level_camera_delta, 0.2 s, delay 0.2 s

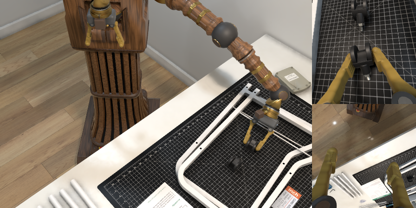R -165 783 946, 0 100 0, 100 0 -5, 100. L 381 1104 749, -43 69 -58, -81 -1 59, 33. Camera 1878, 1 76 65, 100 -1 0

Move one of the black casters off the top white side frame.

R505507500501506497496 L498484502500500500490
